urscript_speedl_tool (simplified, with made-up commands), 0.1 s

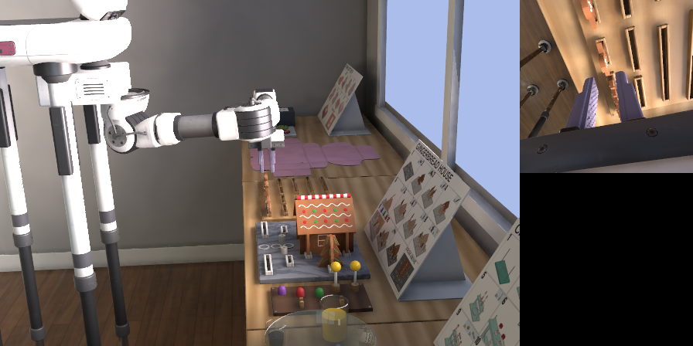R 1 605 1979, 1 100 0, 100 0 0, 22. Base. Camera 1529, -1 30 95, 100 4 0

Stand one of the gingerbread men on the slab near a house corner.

speedl(in_tool([0.014, -0.006, 0.046, 0.00, -0.01, -0.04]), a=5)
rq_move(203)
set_base([0.000, 0.000, 0.00])
